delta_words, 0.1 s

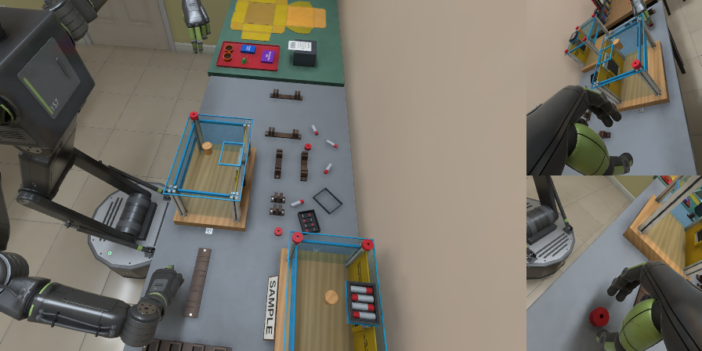R -250 850 168, 0 100 0, -1 0 100, 46, tips 15 17 124, 24 78 125, 6 78 125, -10 40 66, -22 39 59. L -221 579 929, 3 100 -8, -33 9 94, 44, tips 16 -18 124, 24 -76 125, 7 -76 125, -10 -40 66, -21 -39 60. Base. Camera 892, 2 83 55, 100 -3 0

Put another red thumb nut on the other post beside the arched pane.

R right 1 down 18 away 1 close 7t500503500i500495500m500495500r500500500l500500500 L right 0 close 1t500500500i500500500m500499500r500500500l500500500 B500500500
